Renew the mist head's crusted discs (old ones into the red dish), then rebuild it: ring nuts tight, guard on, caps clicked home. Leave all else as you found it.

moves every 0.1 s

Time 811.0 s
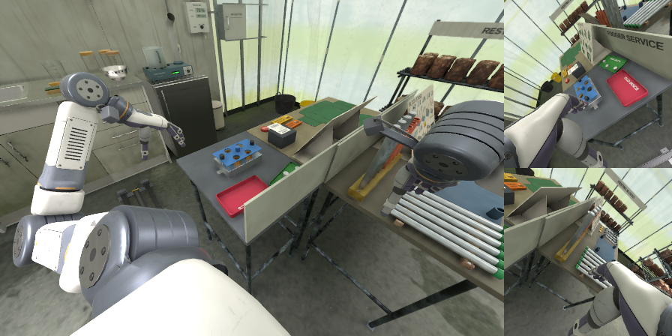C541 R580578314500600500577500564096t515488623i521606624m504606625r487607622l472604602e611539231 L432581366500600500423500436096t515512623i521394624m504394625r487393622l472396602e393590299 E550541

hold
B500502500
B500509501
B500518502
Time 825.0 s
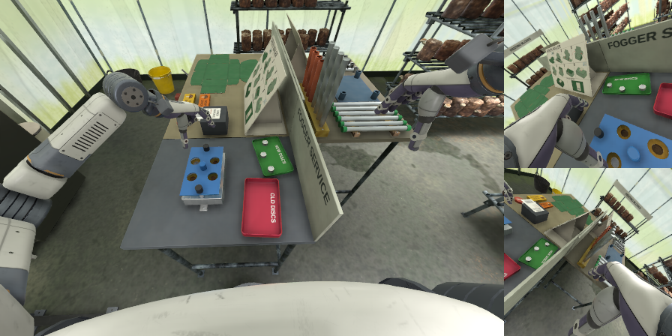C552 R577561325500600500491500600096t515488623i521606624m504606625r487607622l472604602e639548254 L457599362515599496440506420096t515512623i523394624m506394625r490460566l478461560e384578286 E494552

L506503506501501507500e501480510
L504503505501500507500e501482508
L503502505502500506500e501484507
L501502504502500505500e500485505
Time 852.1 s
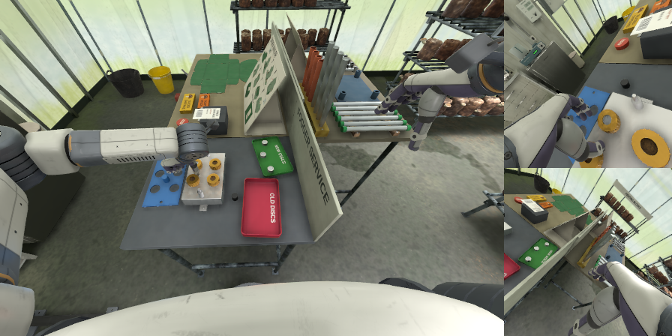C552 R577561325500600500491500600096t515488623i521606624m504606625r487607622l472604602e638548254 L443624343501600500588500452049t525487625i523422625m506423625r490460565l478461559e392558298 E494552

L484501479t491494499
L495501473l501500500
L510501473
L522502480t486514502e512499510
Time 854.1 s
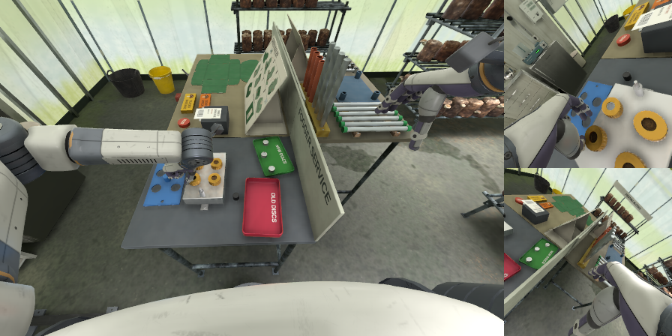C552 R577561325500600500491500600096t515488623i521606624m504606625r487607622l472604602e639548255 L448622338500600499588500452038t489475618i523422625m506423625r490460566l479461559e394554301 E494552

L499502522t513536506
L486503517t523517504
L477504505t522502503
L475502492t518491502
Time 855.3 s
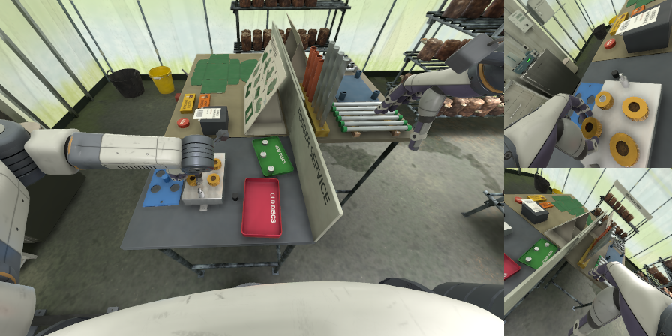C552 R577561325500600500491500600096t515488623i521606624m504606625r487607622l472604602e638548254 L451622335500600500575500434040t514477623i523422625m506423625r490460566l479461559e393556300 E494552

L500499500500555500500t494494499e463485470
L497499498500557500500t496496499
L497499499500557500500t497497499e461485459
L498500500501556499500t498498500
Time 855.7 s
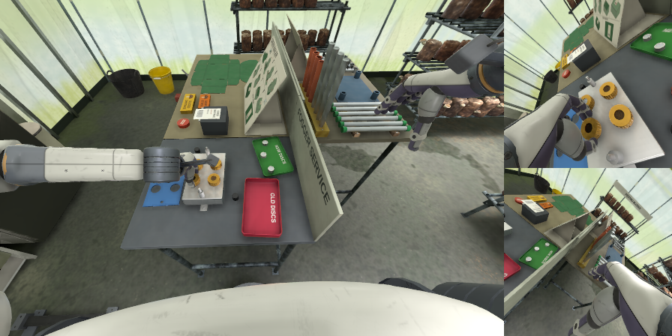C552 R577561325500600500491500600096t515488623i521606624m504606625r487607622l472604602e639548254 L451623335499600499517499401041t512478623i523422625m506423625r490460566l479461559e379550288 E494552

L499499501501554499500t499499500
L499499500500550499500t500499500e481485472
L499499501501535499500t501499500
L500499501501517499500t501500500
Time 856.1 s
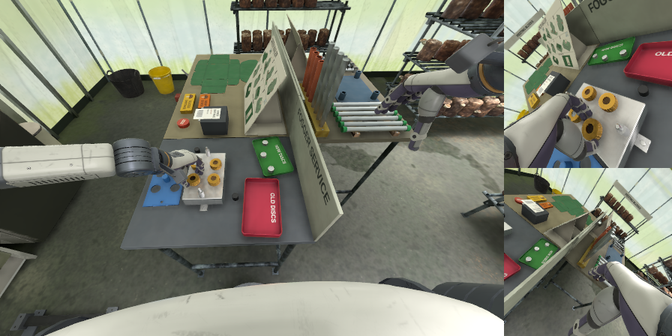C552 R577561325500600500491500600096t515488623i521606624m504606625r487607622l472604602e639548254 L451622335500600500452500413044t513481624i523422625m506423625r490460566l479461559e371545277 E494552

Lt501499500
Lt501499500
Lt501499500
L500501500500504500500t501500500e500495500
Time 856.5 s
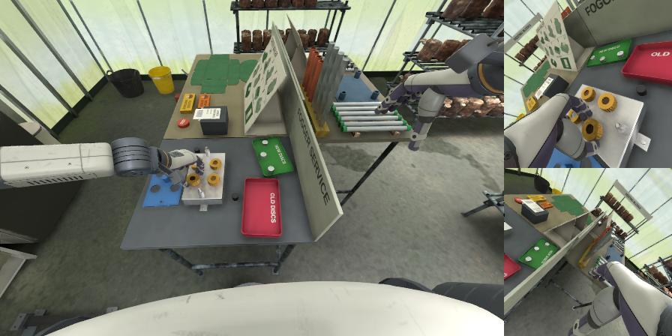C552 R577561325500600500491500600096t515488623i521606624m504606625r487607622l472604602e639548254 L451622335500600500450500413045t514482624i523422625m506423625r490460566l479461559e371545276 E494552

L500501500500514500500t501500500e501487500
L500501500500523500500t502500500
L500501500500527500500t501501500
L500501500500527500500
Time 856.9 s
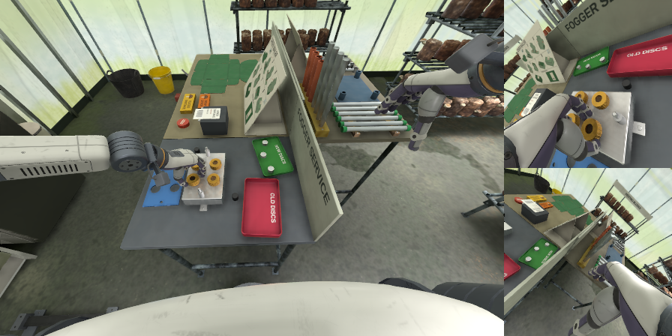C552 R577561325500600500491500600096t515488623i521606624m504606625r487607622l472604602e638548254 L451623335500600500429500430045t515482624i523422625m506423625r490460566l479461559e372539276 E494552

L500501501500527500500e501502503
L500501500500526500500t500501500
L500500499500526500500
L500500500500528500500
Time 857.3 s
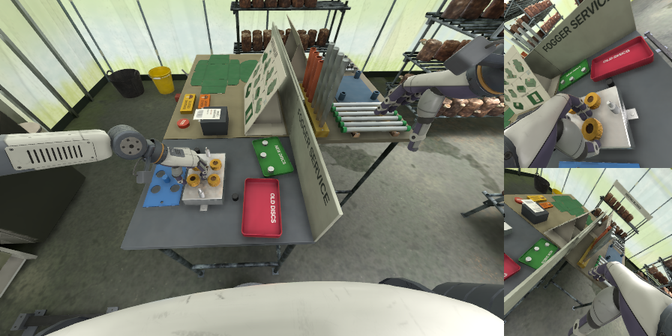C552 R577562325500600500491500600096t515488623i521606624m504606625r487607622l472604602e639548254 L451623335499600500408499460046t515483624i523422625m506423625r490460566l479461559e372542278 E494552

L500500500500535500500
L501500500500543500500
L501500500500551499500e520516526
L501500500499555500500
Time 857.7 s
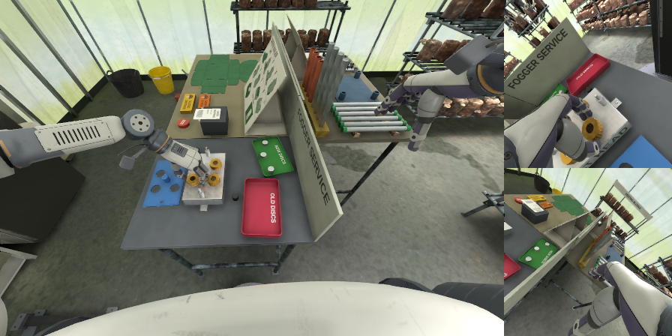C552 R577561325500600500491500600096t515488623i521606624m504606625r487607622l472604602e639548254 L451623335500600500403500525046t515483624i523422625m506423625r490460566l479461559e377550284 E494552

L501500500500557500500e534506537
L501500500500557500500
L500500500500557501500e538501532
L499501500500557501500
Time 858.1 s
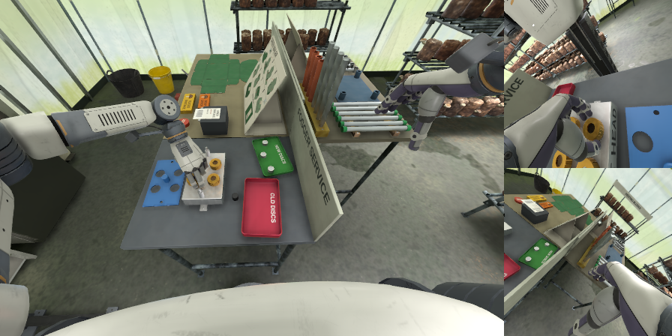C552 R577561325500600500491500600096t515488623i521606624m504606625r487607622l472604602e639548254 L451623335501600500450500587046t515484624i523422625m506423625r490460566l479461559e391552298 E494552

L499501501500557501500e538496526
L499501500500557501500
L500500501501543502500
L500500500501522502500
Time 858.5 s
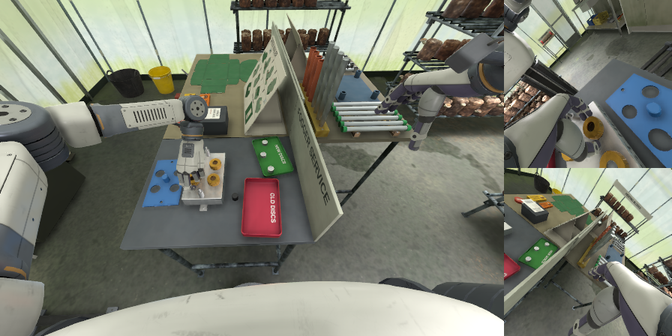C552 R577561325500600500491500600096t515488623i521606624m504606625r487607622l472604602e638548254 L451623335501600500515500599046t515484624i523422625m506423625r490460566l479461559e403551306 E494552

hold
hold
L499500501500500500500
hold
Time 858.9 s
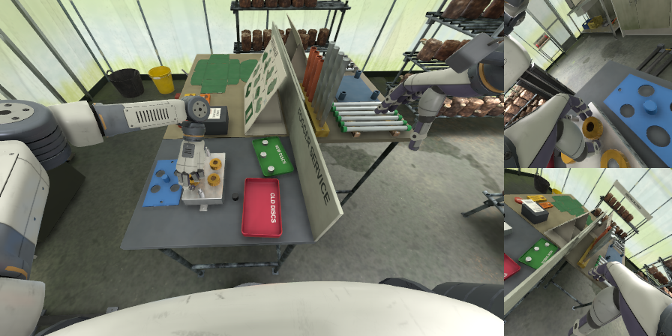C552 R577561325500600500491500600096t515488623i521606624m504606625r487607622l472604602e639548254 L451623335500600500517500599046t515484624i523422625m506423625r490460566l479461559e404551306 E494552

L500500500
Lt500495500i500505500m500505500
L500500500500499500500
L500500500500498500500i500505500m500505500
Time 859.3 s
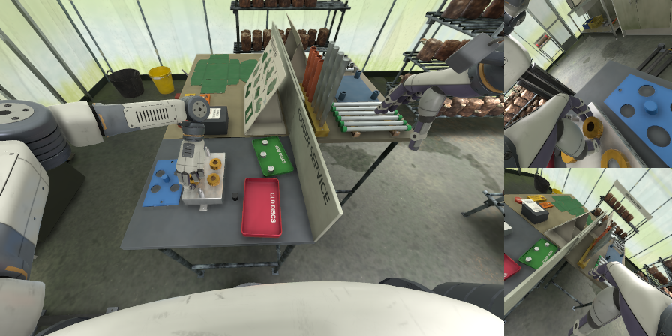C552 R577561325500600500491500600096t515488623i521606624m504606625r487607622l472604602e639548254 L451623335500600500516500599038t515480624i523426625m506427625r490460566l479461559e404551306 E494552

L500500500500497500500t500496500i500502500m500505500e498498500
L500500500500497500500t500501500i501500500m500505500e498498500
L500500500500498500500m500501500e500498500
L500501500500493500500t500492498i500505499m500503498r500500499l500500499e496500498
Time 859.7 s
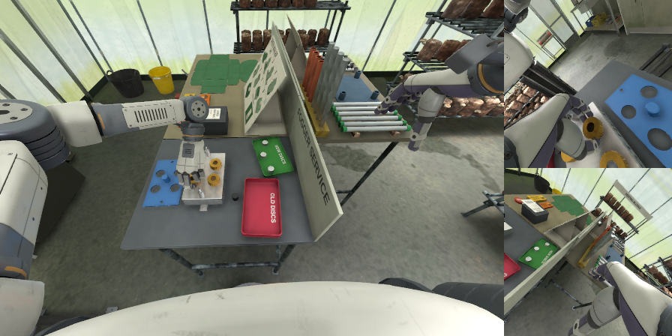C552 R577561325500600500491500600096t515488623i521606624m504606625r487607622l472604602e639548254 L451623335500600500513500599038t515480624i524426625m506429626r490460566l479461559e404551306 E494552

L500501501500474500500t501484497i499508499m500507498r500500497l500500497
L499500501500454500500t501488498i499506499m500505498e474504485
L499500500500444500500t502487498i499506499m500506498r500500497
L499500499500442500500t502486497i499508498m500507497r500500497l501499498e462500474
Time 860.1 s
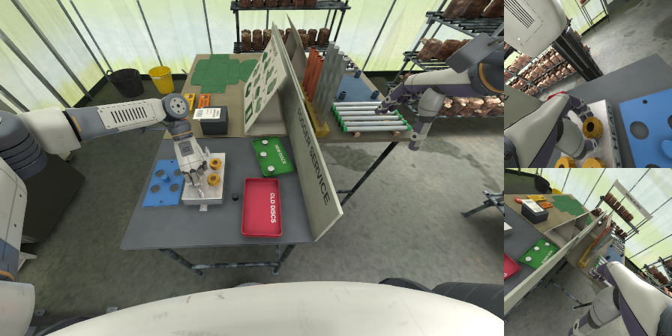C552 R577561325500600500491500600096t515488623i521606624m504606625r487607622l472604602e638548254 L451623335500600500461500592035t514478624i524428625m506430625r490460563l479461557e395552301 E494552

L500500499500443500500t503483496m500508497l501499498
L500500499500442500500t503481495i499509498m499509497r500500497l501499498e460497464
L500500499501442499500t504479495r500500497l500500498
L500500498501443499500l500500498e468489463
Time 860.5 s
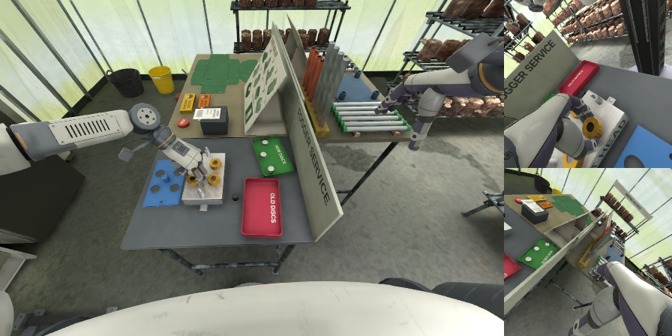C552 R577561325500600500491500600096t515488623i521606624m504606625r487607622l472604602e639548254 L451623335499600500403499526034t514478624i524429625m506431624r491460559l479460554e380551288 E494552

L501500498501447499500m500508498r500499497l500500498
L501500498500451500500e484479477
L501500498500458499500e492473485
L502500498501466499500r499499499l500499499
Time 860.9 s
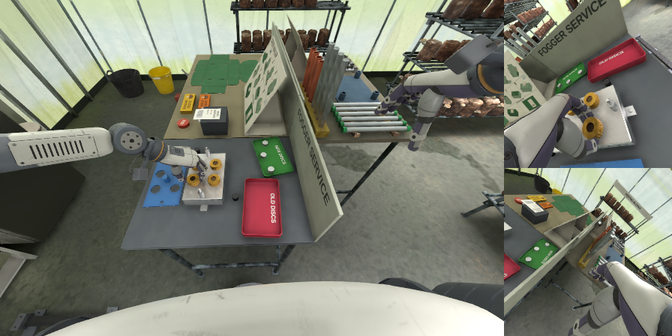C552 R577561325500600500491500600096t515488623i521606624m504606625r487607622l472604602e639548254 L451623335500600500408500462034t513478624i524429625m506430625r491459557l479460552e373543278 E494552

L502500498501472500500
L502501498500474500500e501491498
L503501498499473500500t506479495r500498499e494510494
L503501498500470500500e490527492
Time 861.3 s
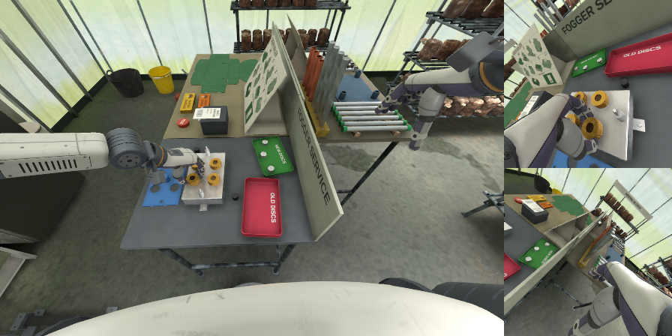C552 R577561325500600500491500600096t515488623i521606624m504606625r487607622l472604602e639548254 L451622335500600499429499430034t512478624i524429625m506430625r490457556l478459551e372539276 E494552

L503501498500467500500
L503501498501465500500
L503501499501459500500
L503501499500451500500
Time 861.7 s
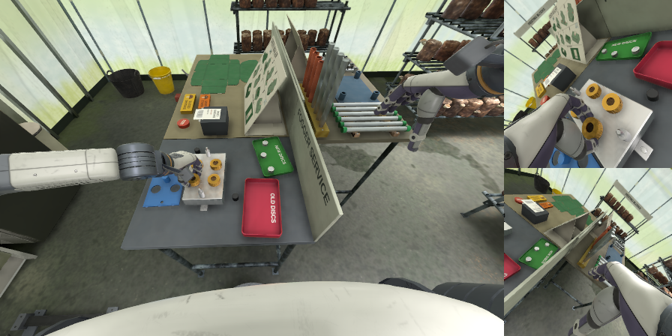C552 R577562325500600500491500600096t515488623i521606624m504606625r487607622l472604602e639548254 L451623335500600500475500403034t513478624i524429625m506430625r490457556l478459551e371549277 E494552

L503500499500446500500t508479495i498509498e526515535
L504501500500443501500
L504501500500443501500e541515544
L504501501500442501500e543517541
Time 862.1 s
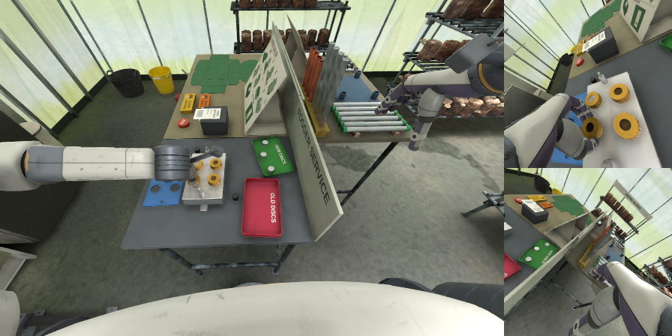C552 R577561325500600500491500600096t515488623i521606624m504606625r487607622l472604602e639548254 L450623335501600499551499414034t514478624i523429625m506430625r490457556l478459551e383555291 E494552

L504501501500442501500e545507538
L504501501500442501500e545489535
Re500500499 L504501501500443501500e545472531
L503501502500443501500e541467524
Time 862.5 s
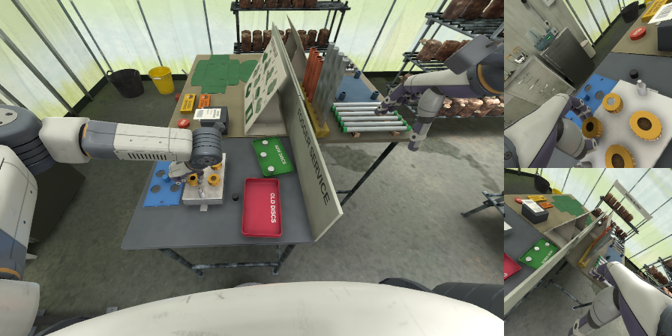C552 R577561325500600500491500600096t515488623i521606624m504606625r487607622l472604602e639548254 L451623334501600500598499478034t515477624i523428625m506430625r490457556l478459551e400551304 E494552

L503501502500460501500e530475515
L502501503499482501500
hold
L501501502500500500500
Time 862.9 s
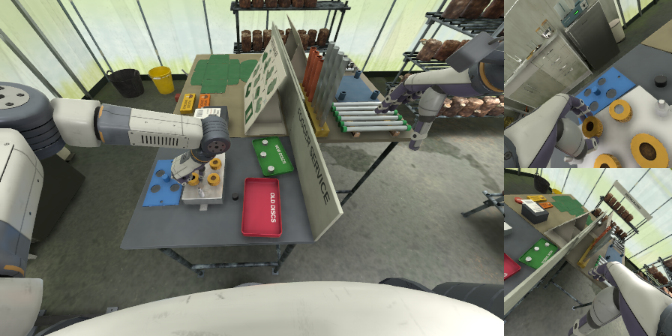C552 R577561325500600500491500600096t515488623i521606624m504606625r487607622l472604602e639548255 L451622334500600500600500504034t515477624i523427625m506429625r490457556l478459551e407545308 E494552

hold
L501501503
Lt503489498i499507499m500506498
L501501503500502500500t500498500i500501500m500501500e503495501
L501501503500505500500t500502500i500498500m500498500e504490501
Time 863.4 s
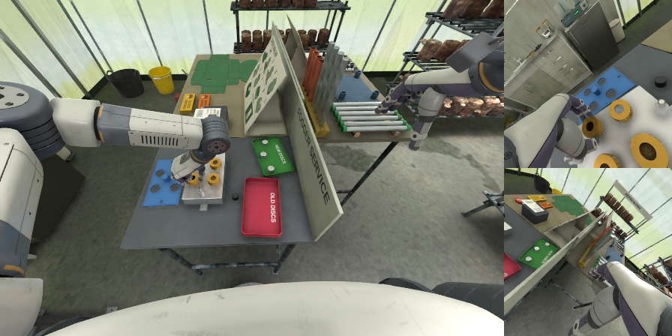C552 R577561325500600500491500600096t515488623i521606624m504606625r487607622l472604602e639548255 L451622334500600500600500504035t515477624i523427625m505429625r490457556l478459551e407544308 E494552

L501500502500510500500t500504500i500496500m500496500e503487500
L501499502500520500500t501504500i500496500m500496500
L500499501500537500500
L499499500500551500500i500500499
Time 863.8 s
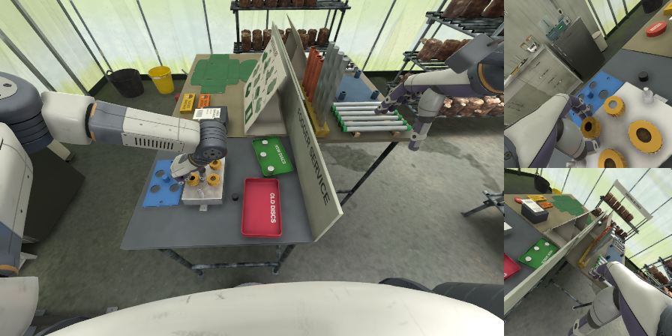C552 R577561325500600500491500600096t515488623i521606624m504606625r487607622l472604602e638548254 L451622335500600500597500476043t515481624i523422625m505424625r490457556l478459551e405540306 E494552

L499500499500558500500t500502500i500501500m500499500
L500500500500560500500m501499500r500501502l501502503e465487475
L500500500500559500500r500502506l500502505
L501500499500559500500r500502504e453503462
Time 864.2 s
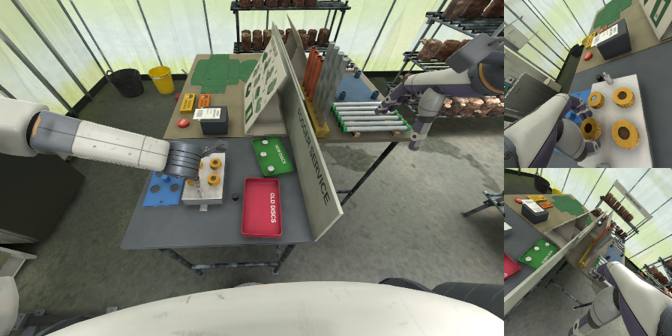C552 R577561325500600500491500600096t515488623i521606624m504606625r487607622l472604602e639548254 L451622335500600499549500413045t515483624i523423625m506423625r490458558l479460554e392535297 E494552

L500500499500559500500i501500500r500502506
L499500500500558499500r500501505l500500502
L498500500500557499500
L499500500500551499500l501500502
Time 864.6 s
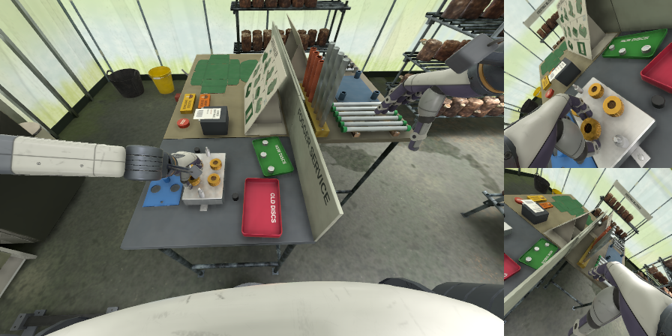C552 R577561325500600500491500600096t515488623i521606624m504606625r487607622l472604602e639548254 L451623334499600499469499405045t515483624i524423625m506423625r490460565l478461557e377535282 E494552

L500499501501537499500r500500501e502476493
L500499502501524499500l500500502
L500500501500518499500r500500501l500500502
L499500501499516500500e512482506
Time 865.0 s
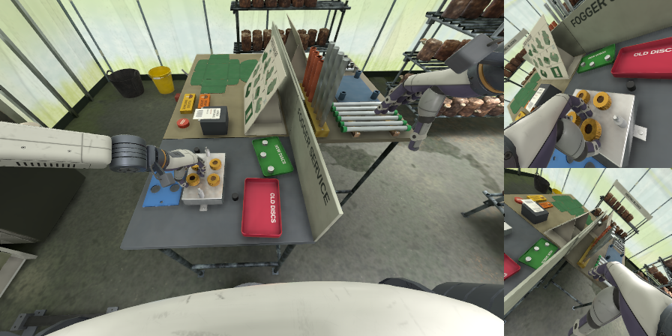C552 R577561325500600500491500600096t515488623i521606624m504606625r487607622l472604602e638548254 L451623334500600500433500426045t515483624i524423625m506423625r490460566l478461559e379525281 E494552

L499500501500515500500e506491503
L499500501500515500500e501500501
L500500501500516500500
L501500500500520500500e481536492
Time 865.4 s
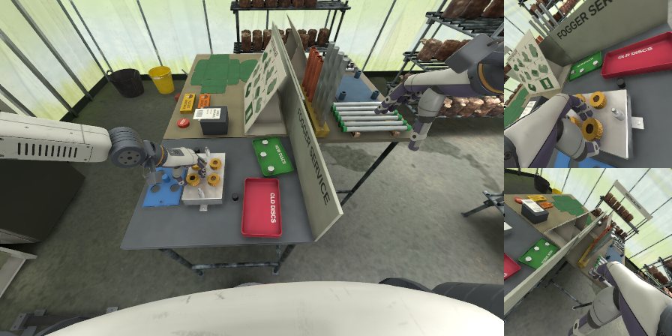C552 R577561325500600500491500600096t515488623i521606624m504606625r487607622l472604602e638548254 L451622335500600500419500442046t515483624i524423625m506423625r490460566l479461560e380524282 E494552

L501501499500526500500e477551490
L499500500500529500500t499500500e483551493
L499500500500531500500e492544499
L500500500500539500500
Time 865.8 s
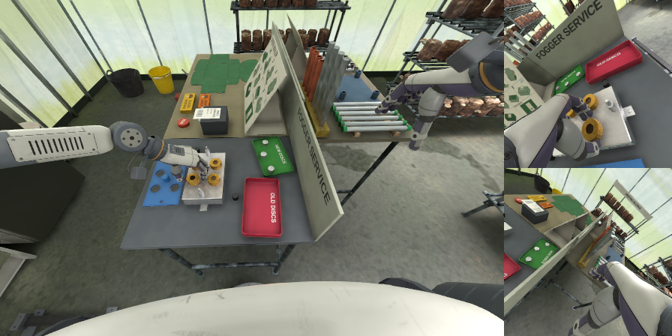C552 R577561325500600500491500600096t515488623i521606624m504606625r487607622l472604602e639548254 L451622335499600500404499471046t515484624i524423625m506423625r490460566l479461560e373543279 E494552

L500500500500550500500
L501500501500557499500
L501500500500559500500
L501500500500560500500e539505539
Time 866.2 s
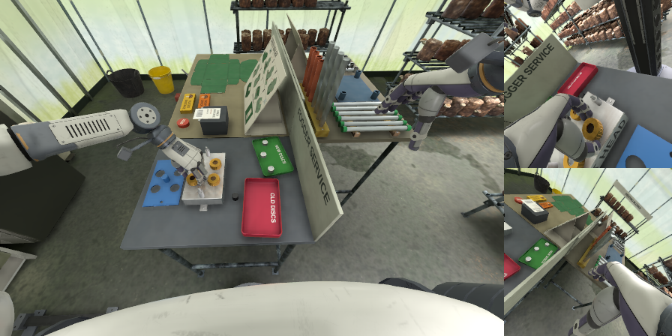C552 R577561325500600500491500600096t515488623i521606624m504606625r487607622l472604602e639548254 L451622335500600500408500539046t515484624i524423625m506423625r490460566l479461560e382553290 E494552

L500500500500559501500
L500500500500541501500
L500500500500519501500
hold
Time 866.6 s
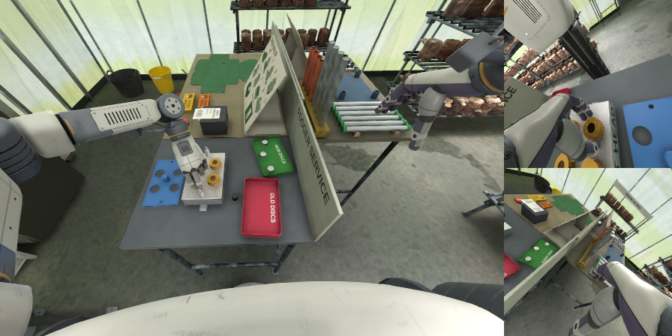C552 R577561325500600500491500600096t515488623i521606624m504606625r487607622l472604602e638548254 L451622334501600500453501588046t515484624i524423625m506423625r490460566l479461560e393553299 E494552

hold
hold
L500500500500499500500t500495500i500505500m500505500
L500500500500498500500
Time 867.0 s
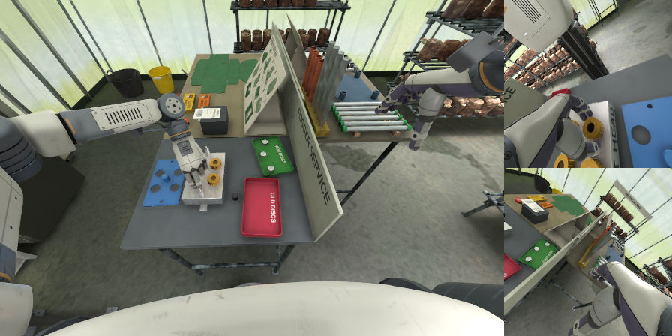C552 R577561325500600500491500600096t515488623i521606624m504606625r487607622l472604602e638548254 L451622335500600500453500588044t515483624i524424625m506424625r490460566l479461560e393553300 E494552

L499500500500497500500i500505500m500505500
Lt500501500i500505500m500505500
L500500500500498500500i499500500m500505500
L500500500500494500500m500505500e497497498
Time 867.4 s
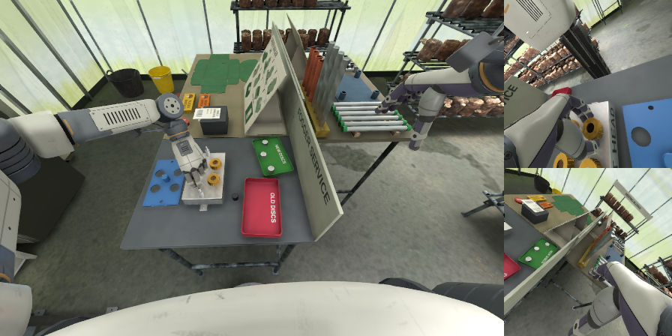C552 R577561325500600500491500600096t515488623i521606624m504606625r487607622l472604602e639548254 L451622335500600500450500587038t514481624i524428626m506429626r490460566l479461560e392553299 E494552

L500501501500477500500t501495499i499503499m500502499
L499501501500459501500t502487498i500507499m500505498r500500497l500500498e472497476
L499500500500448500500t502482497i500509498m500507497l501500497
L499500499500445500500t502482496i499509498m500508497r500500497e465494465
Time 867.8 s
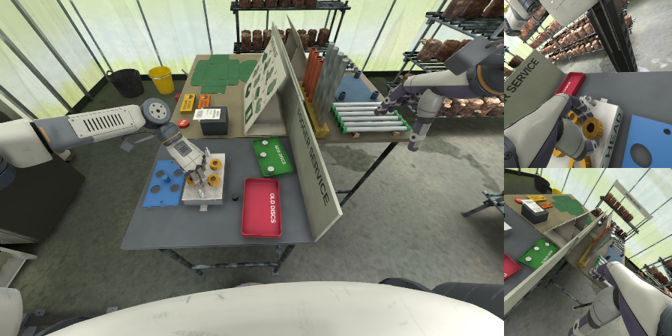C552 R577562325500600500491500600096t515488623i521606624m504606625r487607622l472604602e639548254 L451623335499600500416499554035t514480624i524429625m506431625r490460564l479461558e383553292 E494552

L499500499500445500500t503480496i499510498m499510497r500500497l501499497
L500500499501446500500t504480495m499510496r500500497e473485466
L500500498501453499500i499510498r500500497l500500498
L500500498500460499500r500500497l500500498e490477483
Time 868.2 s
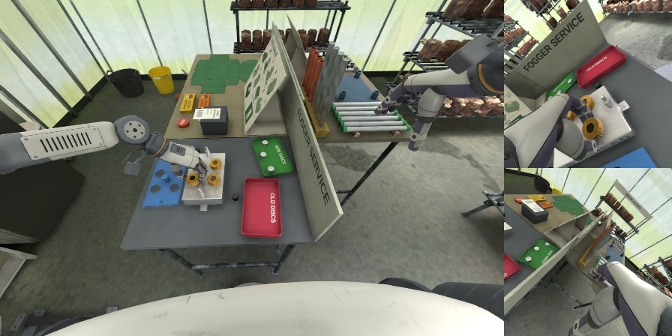C552 R577561325500600500491500600096t515488623i521606624m504606625r487607622l472604602e639548254 L451622335499600500401499484034t513479624i524430625m506431625r490460561l479460555e373548279 E494552

L501500499500465499500
L501500498500468500500t506480496r500499497l500499498
L501500497500470500500e499488496
L502500497500472500500e496507495
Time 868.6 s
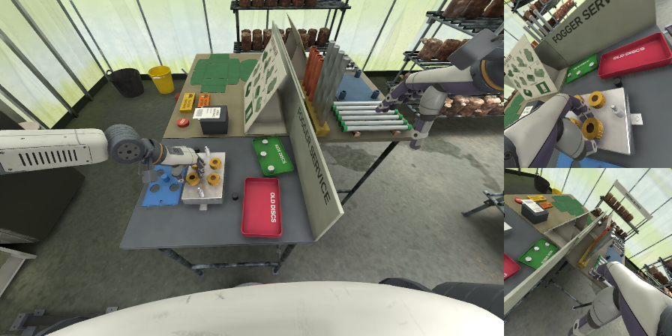C552 R577560325500600500491500600096t515488623i521606624m504606625r487607622l472604602e638548254 L451622335499600500419499442034t513479624i524430625m506431625r490459558l479459553e372539276 E494552

L502500497500472499500t506479495m500509497r499499499l500499498e492523492
L502500497500466500500e494531495
L502500498500460500500
L503500498500455500500r500499499
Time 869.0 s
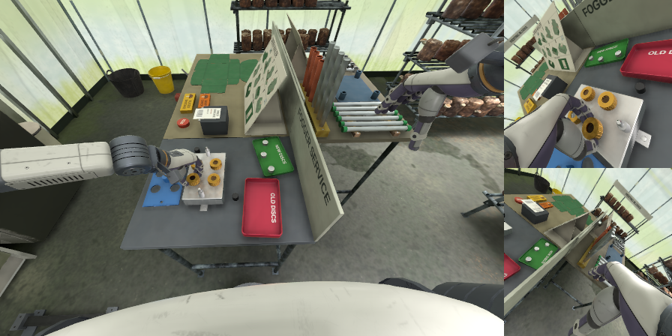C552 R577561325500600500491500600096t515488623i521606624m504606625r487607622l472604602e639548254 L451622335499600499454499411034t513479624i524430625m506431625r490458557l478458551e370549275 E494552

L503500498501450500500e517515525
L503500499501447500500
L504500499500446500500e534512541
L504500499500445500500e538511542
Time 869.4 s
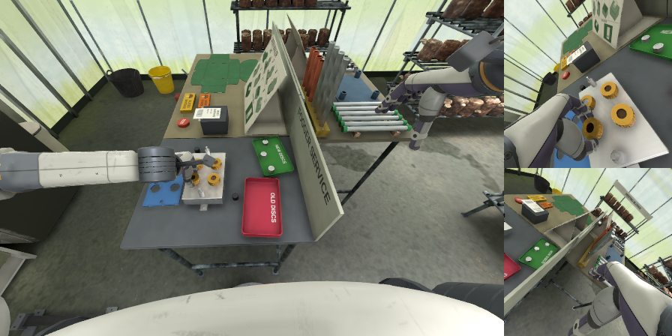C552 R577561325500600500491500600096t515488623i521606624m504606625r487607622l472604602e639548254 L451622335500600499524499403034t513479624i524430625m506431625r490458556l478458551e379554286 E494552

L504500500500445500500t507480495i498511497r500499500e541515539
L504501500500445501500e544510537
L504501500500446501500e542489534
L504500501500446501500e544473532
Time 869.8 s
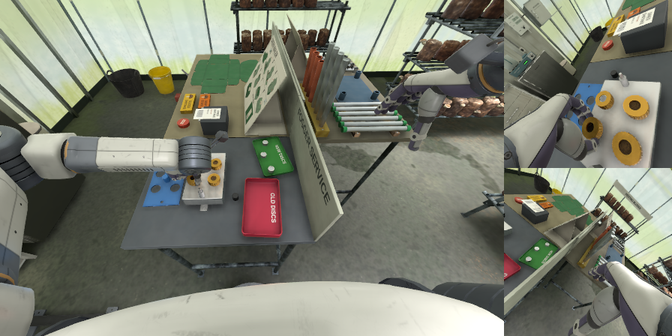C552 R577561325500600500491500600096t515488623i521606624m504606625r487607622l472604602e639548254 L451623335501600500584500446034t514478624i523429625m506431625r490457556l478458551e394556300 E494552

L503500502500445500500e541464525
L503499502500454500500e533468517
L503497502500474500500e521475509
L502495502
